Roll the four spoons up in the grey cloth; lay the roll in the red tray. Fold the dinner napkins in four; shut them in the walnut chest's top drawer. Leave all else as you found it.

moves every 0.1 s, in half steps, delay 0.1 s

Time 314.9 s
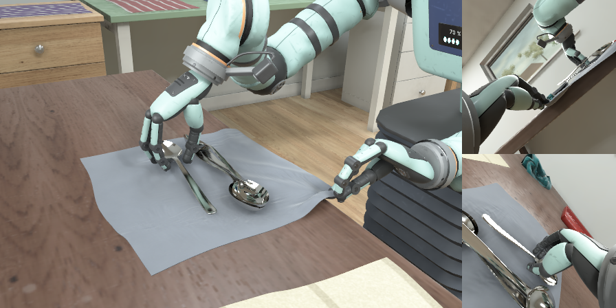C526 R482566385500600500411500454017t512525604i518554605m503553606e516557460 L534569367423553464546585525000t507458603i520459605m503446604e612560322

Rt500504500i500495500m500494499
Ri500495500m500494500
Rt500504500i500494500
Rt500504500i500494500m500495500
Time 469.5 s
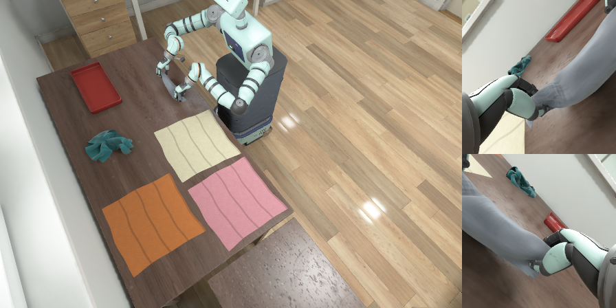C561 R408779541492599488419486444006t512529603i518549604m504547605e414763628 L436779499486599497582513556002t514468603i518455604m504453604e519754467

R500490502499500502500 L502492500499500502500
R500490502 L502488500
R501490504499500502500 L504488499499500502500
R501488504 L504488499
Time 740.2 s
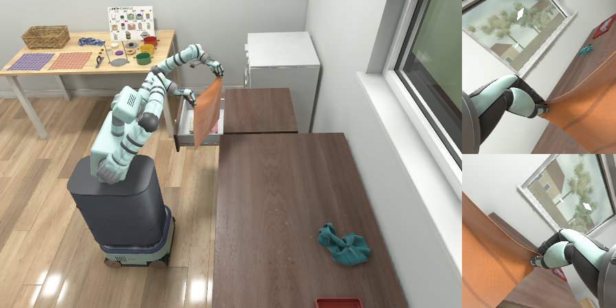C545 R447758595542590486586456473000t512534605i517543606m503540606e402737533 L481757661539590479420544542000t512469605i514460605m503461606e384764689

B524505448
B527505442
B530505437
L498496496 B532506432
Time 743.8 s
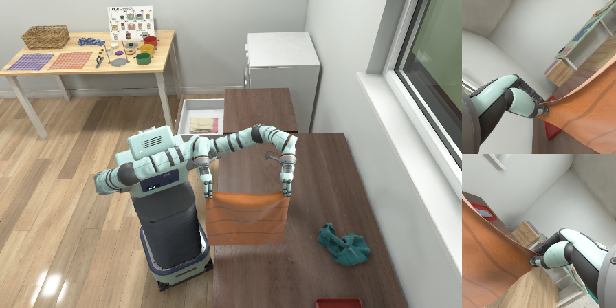C545 R473758445507590457515456411000t513534605i517544606m503539605e397737458 L547758445499590456501544590000t511469605i515460604m503460606e528764544

hold
hold
hold
hold
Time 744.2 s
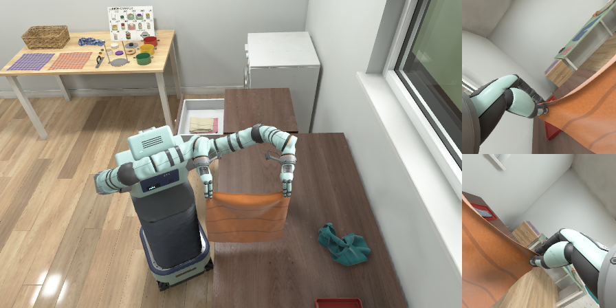C545 R473758445507590457515456411000t513534605i517544606m503539605e397737458 L547758445499590456501544590000t511469605i515460604m503460606e528764544

hold
hold
hold
hold
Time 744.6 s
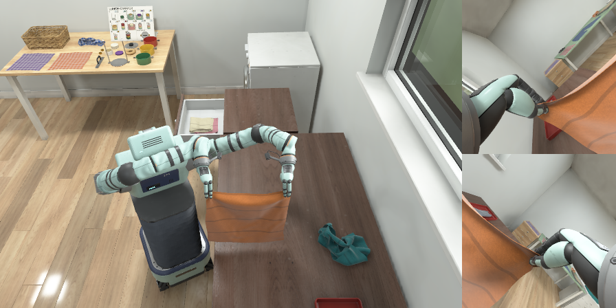C545 R473758445507590457515456411000t513534605i517544606m503539605e397737458 L547758445499590456501544590000t511469605i515460604m503460606e528764544

hold
hold
hold
hold
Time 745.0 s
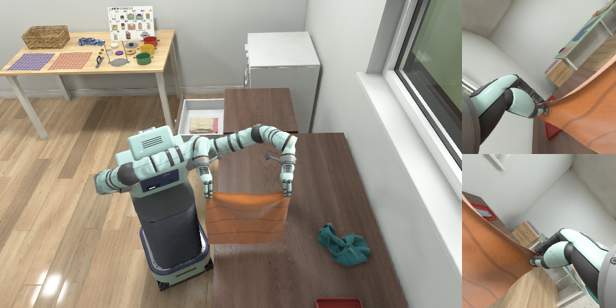C545 R473758445507590457515456411000t513534605i517544606m503539605e397737458 L547758445499590456501544590000t511469605i515460604m503460606e528764544

hold
hold
hold
hold
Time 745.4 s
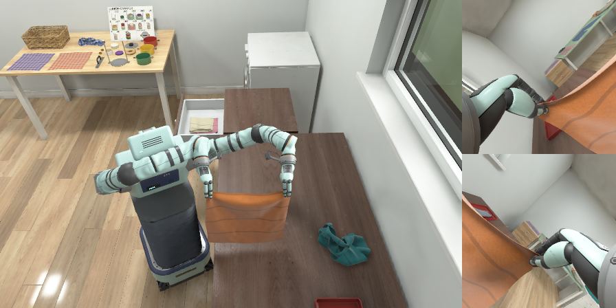C545 R473758445507590457515456411000t513534605i517544606m503539605e397737458 L547758445499590456501544590000t511469605i515460604m503460606e528764544

hold
hold
hold
hold
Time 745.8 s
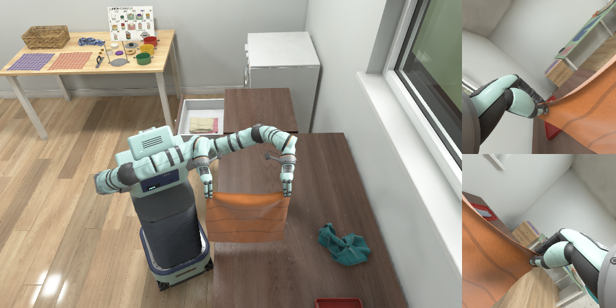C545 R473758445507590457515456411000t513534605i517544606m503539605e397737458 L547758445499590456501544590000t511469605i515460604m503460606e528764544

hold
hold
hold
hold
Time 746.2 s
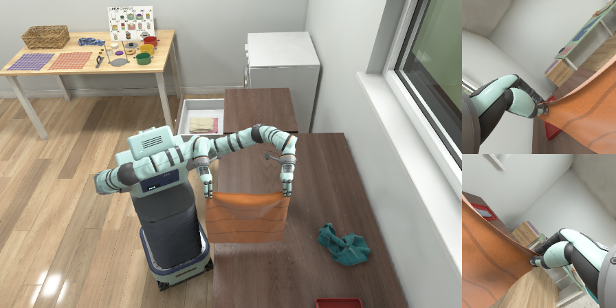C545 R473758445507590457515456411000t513534605i517544606m503539605e397737458 L547758445499590456501544590000t511469605i515460604m503460606e528764544

R494502503 L494500503
R493508505 L493506505
R492514503500498500500 L495516506
R490520505 L492522506500498500500
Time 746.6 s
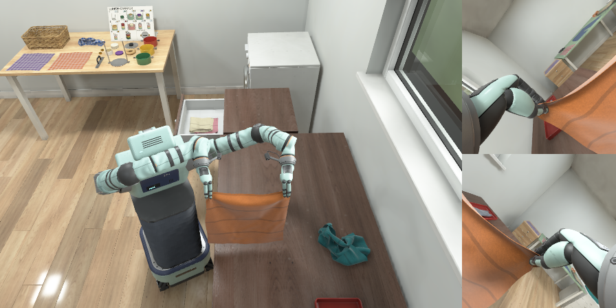C545 R473759445507590457515456411000t513534605i517544606m503539605e397737457 L546759445499590456501544590000t511469605i515460604m503460606e528765545

R492524500 L493524502
R491522498 L494522497
R494520492 L495520490
R496516483501500499500 L495516485
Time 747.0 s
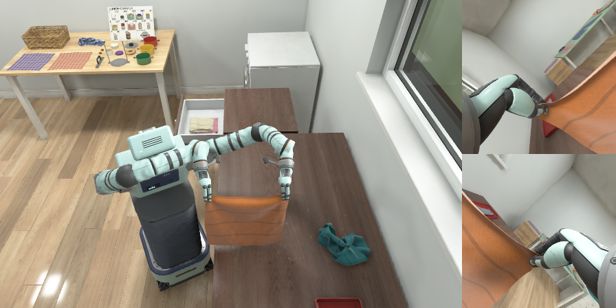C545 R472765445507590457516456411000t513534605i517544606m503539605e396738455 L546765445500590456500544590000t511469605i515460604m503460606e528766548

R496512478 L496512478
R497508473 L496508472
R497508470 L497506470
R497508468e500528470 L497506468
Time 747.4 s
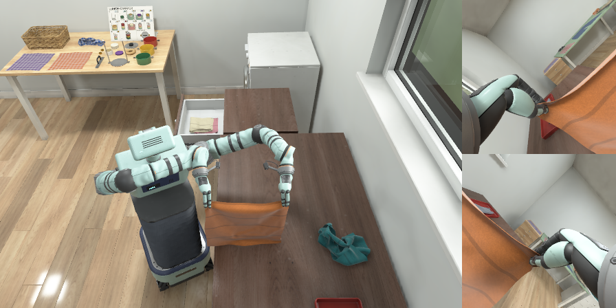C545 R472768440507590457515457411000t513534605i517544606m503539605e395740451 L546768440500590456500544590000t511469605i515460604m503460606e528767545

R496510466 L496508466
R495514463 L497514465
R497518465499500499500 L497518465
R498522463 L498522463
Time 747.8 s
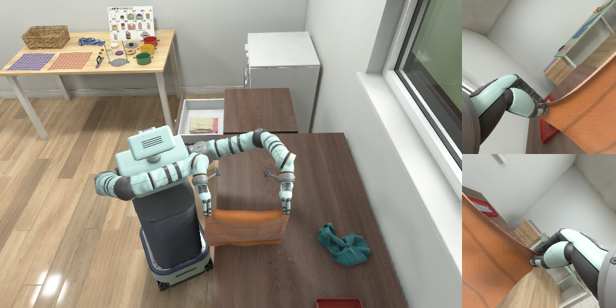C545 R472771432507590457515457411000t513534605i517544606m503539605e394745445 L546771433500590456500544590000t511469605i515460604m503460606e529767538

R497524462 L497522462
R497526462 L495524461
R495526461 L495526461499500499500
R497528459497500500500 L497528459
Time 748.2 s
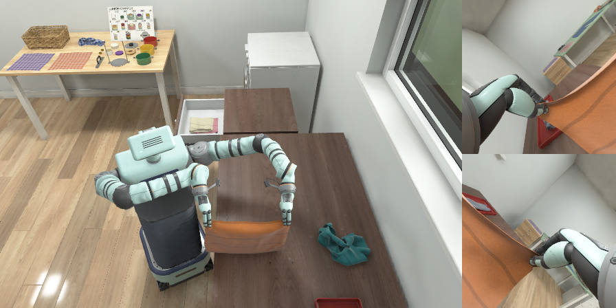C545 R472777424508590457515456411000t513534605i517544606m503539605e393751440 L546777424499590456500544590000t511469605i515460604m503460606e529770531

R497530459 L497528459
R497532459499498499500 L497530459496500499500e497514462
R497532459497498497500 L497532459e495514458
R496532456 L497530459
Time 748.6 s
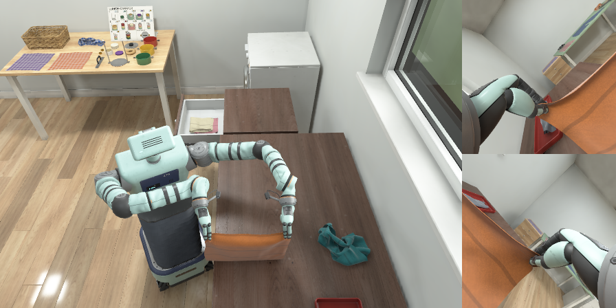C545 R472785414508590456516455412000t513534605i517544606m503539605e392757434 L546785414500589455500545589000t511469605i515460604m503460606e529772523

R496532456497500500500 L495530458497498500500
R497530459 L495530458
R497530462496500499500 L497530459496500499500
R497528462 L497528462
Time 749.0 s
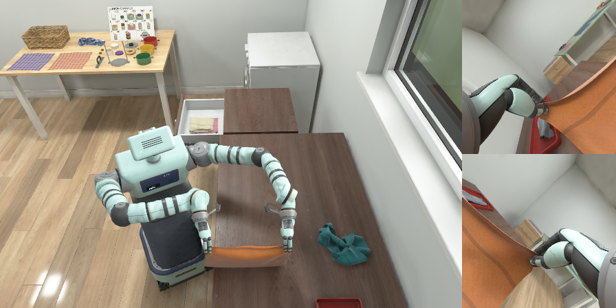C545 R472792404508589454516454413000t513534605i517544606m503538605e390764430 L546792404500589454499546589000t511469605i515460604m503460606e527776515

R497526465496500499500 L497528465496500499500
R497526465496500499500 L497526465493500499500
R497526465494500497500 L497524465
R497528465494500497500 L494524465496500499500
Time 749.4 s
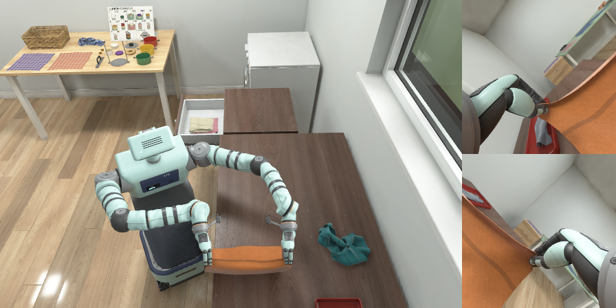C545 R472799395509587452516451414000t513534605i517544606m503538605e389770427 L546799395500587451500549587000t511469605i515460604m503460606e525782506

R496524466496500499500 L494524468496500499500
R496522469496500499500 L497522470494498500500
R496516478 L496514478
R498508487 L495508487
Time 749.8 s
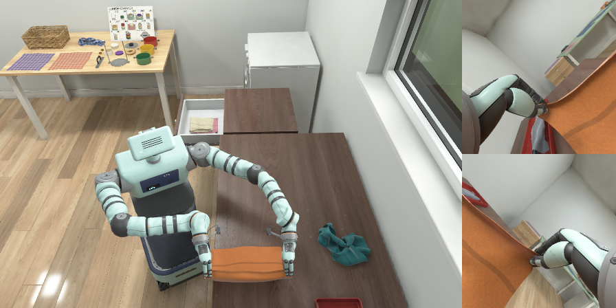C545 R472805387509585449515448416000t513534605i517544606m503538605e389774426 L546806387500585448500552585000t511469605i515460604m503460606e521787498

R496500496499500499500 L494502497499500499500
R496498502
hold
hold
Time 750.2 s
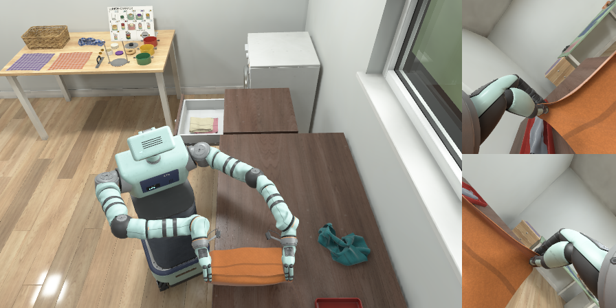C545 R472807385510585448515447417000t513534605i517544606m503538605e388776425 L546807385500585447500553585000t511469605i515460604m503460606e519789496

hold
hold
L494494503
hold
L494494503
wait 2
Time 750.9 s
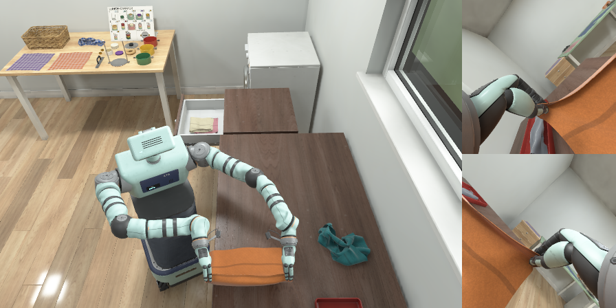C545 R472807385510585448515447416000t513534605i517544606m503538605e388776425 L546807385500585447500553585000t511469605i515460604m503460606e519788496

R496500507 L493498510
R497504516 L494504519
R496512526 L496512529500502500500
R496518531 L495516536
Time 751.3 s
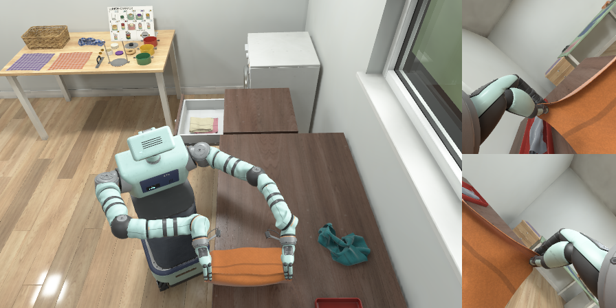C545 R472808387510585448515447416000t513534605i517544606m503538605e388776425 L546808387500585447500553585000t511469605i515460604m503460606e521789498

R496522537500498500500 L495520541499502499500e522506539
R495522541 L496520543
R495522541 L494520543499502501500
R496524540499500501500 L494522543499504501500
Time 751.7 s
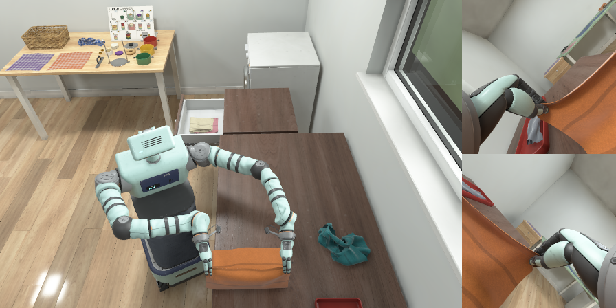C545 R471814396510585448516447417000t513534605i517544606m503538605e389778425 L545814396500584446501554584000t511469605i515460604m503460606e526789508

R496522540 L496522543
R495522541499498499500 L495522541
R495522541 L495520541500502500500
R496522540e515510508 L494520543500504500500
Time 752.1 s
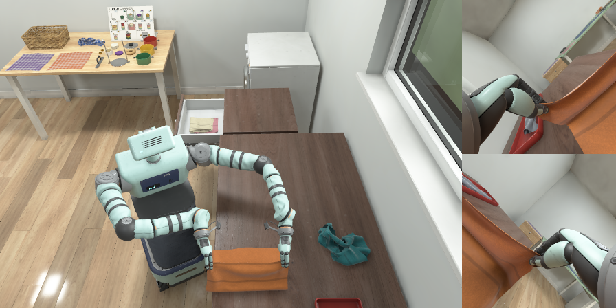C545 R471819404511584447517446418000t513534605i517544606m503538605e391781426 L545819405499584446502554584000t511469605i515460604m503460606e530791518

R496524540500498500500 L495522541
R496524540 L496522543500502500500
R496522537 L496522540
R495522536 L496522537499504501500
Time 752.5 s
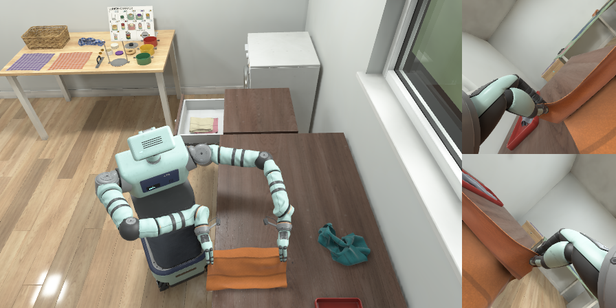C545 R471825413512584447517446418000t513534605i517544606m503538605e394784427 L545825414498584446504554584000t511469605i515460604m503460606e532793528

R495522533497500500500 L496520534497504500500
R496522531 L495520533497502500500
R496520529497498500500 L496522531497502500500
R496520529496498499500 L496522531497502500500
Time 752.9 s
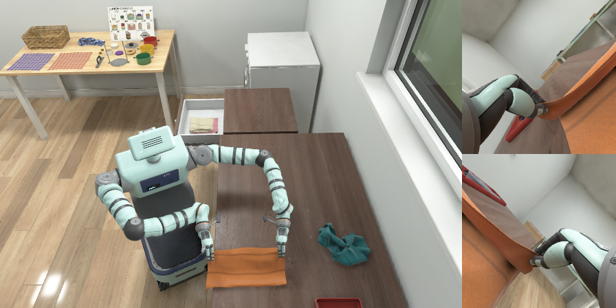C545 R471831420512583446518444419000t513534605i517544606m503538605e397787429 L545831422497583444505556583000t511469605i515461604m503460606e533797535

R496522529 L496520531497502500500
R496522529499500499500 L497520533497502500500
R496520529 L496520531497502500500
R496518526497500500500 L496518529497502500500
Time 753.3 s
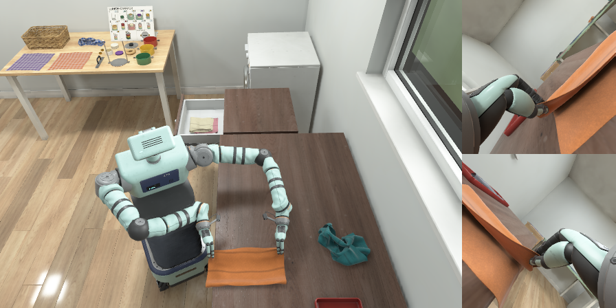C545 R471836426513582444518443420000t513534605i517544606m503538605e399791431 L544836428496582442506558581000t511469605i515461604m503460606e532802542

R495514520 L497512521
R496508513499500499500e500530503 L496506513
Re496528499 L497502506
L497500503500502500500
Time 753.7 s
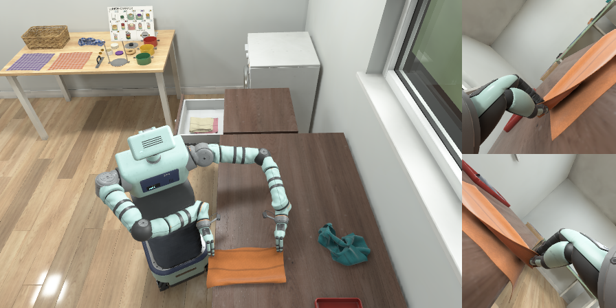C545 R470840429513581443518442421000t513534605i517544606m503538605e401795433 L544839432495581442507558581000t511469605i515461604m503460606e532806546

hold
R497496503
hold
hold
L499494499
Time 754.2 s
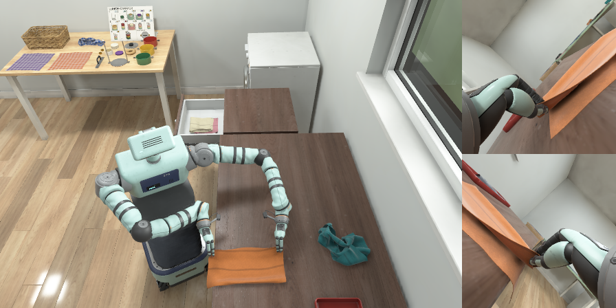C545 R471840429513581443518441421000t513534605i517544606m503538605e401797433 L544840433495581442507558581000t511469605i515461604m503460606e532807546

hold
L497496500
hold
hold
R496500507500498500500e499512501 L497500506
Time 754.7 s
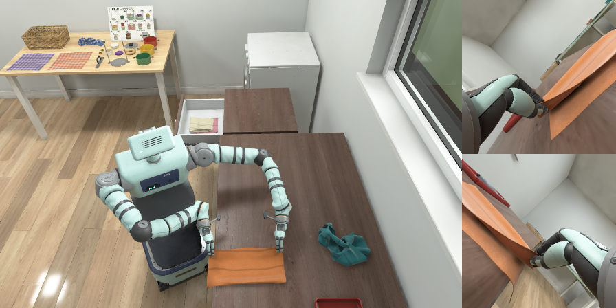C545 R471840429513581443518441421000t513534605i517544606m503538605e401797433 L544839432495581442507558581000t511469605i515461604m503460606e532807546

R496504510e499522501 L498504509
R495504512e499524501 L496504510e496522504
R496504510499498499500e499522501 L498504511
R498504511e499520504 L499504510
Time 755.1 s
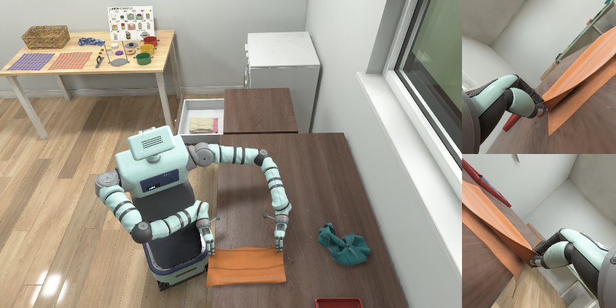C545 R470841431513581443519442421000t513534605i517544606m503538605e400800433 L544841433495581442507558581000t511469605i515461604m503460606e531808547

R496504513e499518504 L498504509
R496502507e500510503
L497498503
hold
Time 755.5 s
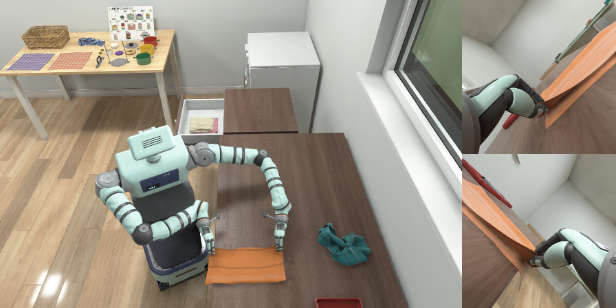C545 R470842432514581443519441422000t513534605i517544606m503538605e400804434 L544842435495581442507558581000t511469605i515461604m503460606e531810549

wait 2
Lm501506497
Rt501509496i500495498m501502499 Lt503491496i503502499m501500498
Rt500495499i501508501m500513501 Lt502503499i502491501m500488500
Rt500485499i501516500m500523502 Lt501512500i502482501m500482500
Rt500483499i500516499m500519500 Lt501514500i501480501m500484500
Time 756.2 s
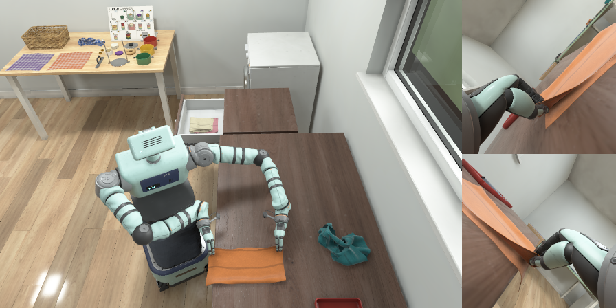C545 R470842432514581443519441422000t513534605i517545606m503542605e400804434 L544842435495581442507558581000t512469604i517459605m503457605e531810549

Rt500487500 Li501484499m501488499
Lt500505500i501492500
Li500498500m500497500
hold
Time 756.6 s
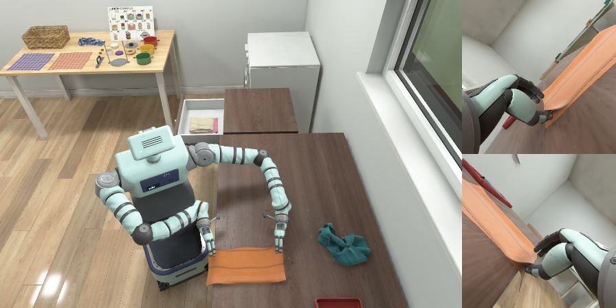C545 R470842432514581443519441422030t513518604i518560605m503560605e400804434 L544842435495581442507558581029t513482604i518440605m504440605e531810549

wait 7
R496496504
R495496506501498501500 L497494506
R495494509 L498492509
R495490514503496500500 L496492513503500500500
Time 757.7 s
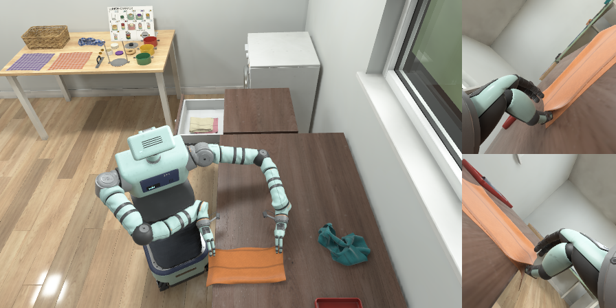C545 R470842433514581443520441421031t513517604i517561605m503561605e400804434 L544842435495581442507558581030t512482605i518440606m503439605e531810549

R494490522503494500500 L495492520
R493490523503492500500 L497490524504502498500
R491490524504492501500e496506496 L498488526506502500500
R485486519506492503500 L494484522506500500500
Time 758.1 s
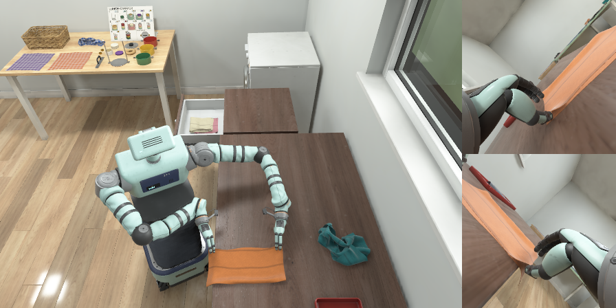C545 R470841436517582446524443421031t513517604i517561605m503561605e400804433 L544841439495582444508557582030t512482605i518440606m503439605e531807552

R479480514506490503500 L490478518507500498500
R472472504504488501500 L485470511510500498500
R463466496506486503500 L479464505511500499500
R460464491507486504500 L476458503513498501500
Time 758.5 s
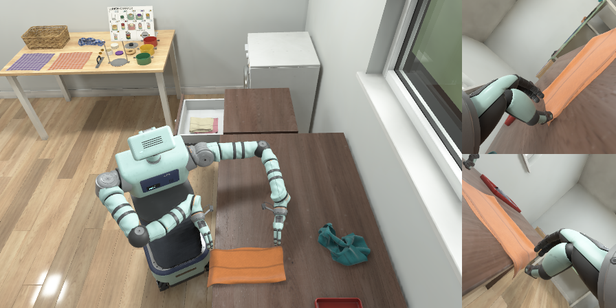C545 R466837439519585450531447421031t513518604i517561605m503561605e396802430 L543837443496586448508552585030t512482605i518440606m503439605e531798555

R457464488506486503500 L475456501514496499500
R457464485506486503500 L469460502511496499500
R457468479504488501500 L462466498508494500500
R456476471503494500500e441480473 L450476490504490501500
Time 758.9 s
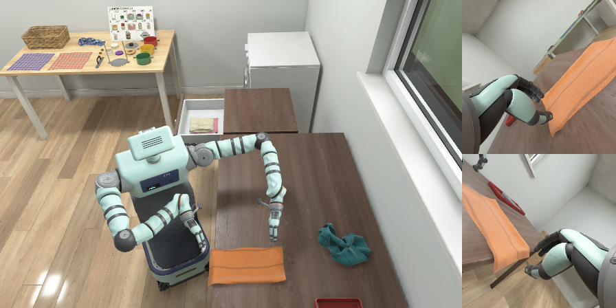C545 R458830437523587457541451423031t513518604i517561605m503561605e384797422 L537829443497590457506544590030t512482605i518440606m503439605e531784554

R457484464501498499500e439484477 L438484485501488501500
R457488458501500496500 L427488482499486501500
R452490454501502496500 L418490477494482503500
R451490450 L415490474493480505500
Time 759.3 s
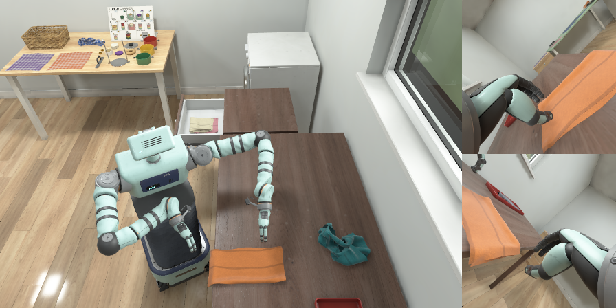C545 R448827429526588459543452423031t513518604i517561605m503561605e370793416 L525826440500591458498542591030t512482605i518440606m503439605e531780552

R451490450500502497500 L415490474493480505500
R451492450501504496500e423488492 L415490477494480503500e507556442
R451490450501504496500e423484498 L415490477493480502500e505556429
R449490449501502496500e419486503 L415490477493482502500
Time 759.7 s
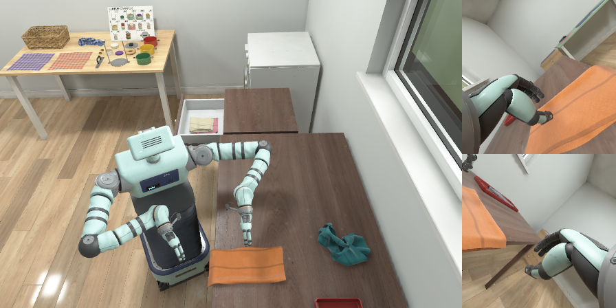C545 R438825417527587460540452422031t513518604i517561605m503561605e353791414 L507825434504589455484545588030t512482605i518440606m503439605e533791542

R451490450500502494500e424488507 L417492476494482503500
R452490451 L420492476494482503500
R455490454500502497500 L425492478496482502500
R464492465500502497500 L440492486497486500500
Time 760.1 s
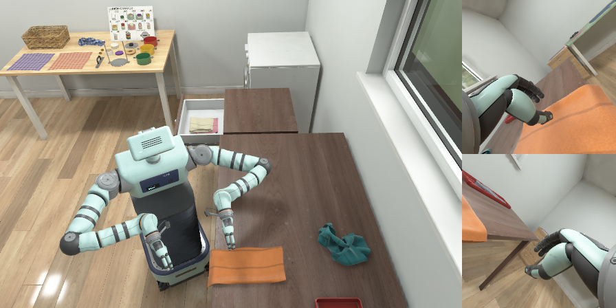C545 R427824406529587459538450422031t513518604i517561605m503561605e336788415 L488823429508587451471549582030t512482605i518440606m503439605e530804523

R476494479 L459494492497492500500
R488494489 L479496497499496501500
hold
hold
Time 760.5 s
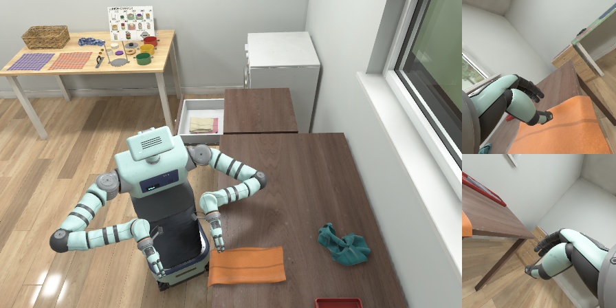C545 R422823400530586459537450422031t513518604i517561605m503561605e328787418 L479822426511586450464550579030t512482605i518440606m503439605e525810510

hold
L499498501
hold
hold
R501498501
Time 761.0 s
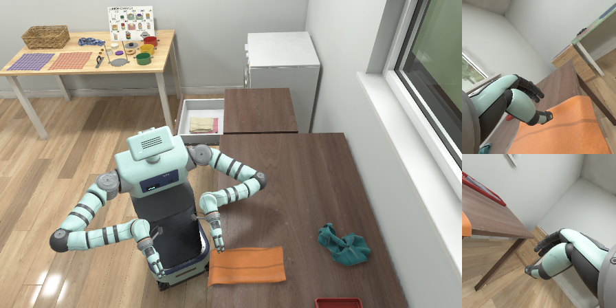C545 R422823400530586459537450421031t513518604i517561605m503561605e328787418 L479823426511586450464550579030t512482605i518440606m503439605e525811510

hold
R500496503
hold
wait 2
B500495505
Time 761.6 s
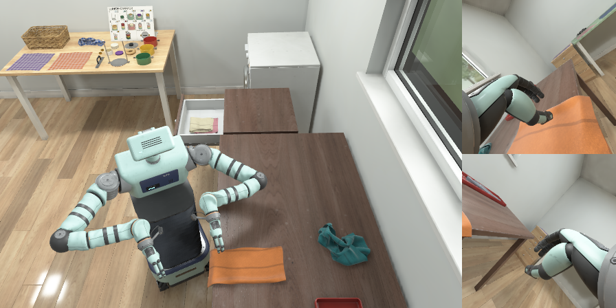C545 R422823400530586459537450421031t513518604i517561605m503561605e328787417 L479823426511586450464550579030t512482605i518440606m503439605e525811510

B500488512
B501482520
B501475527
R497498500501500499500 B502468535
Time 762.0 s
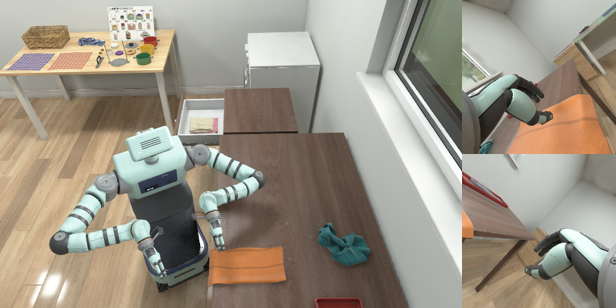C545 R423823399531586460539450423031t513518604i517561605m503561605e329787413 L479823427513586451461550578030t512482605i518440606m503439605e522811512

B502462542
B503456547
B503451553
R496498499 B504446558
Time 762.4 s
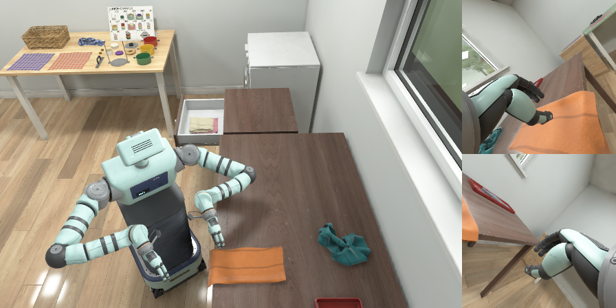C545 R427823396536586465548450428031t513518604i517561605m503561605e331787398 L478823431519586453452550572030t512482605i518440606m503439605e510811521

B505441563
B505438568
B506435571
B506432573
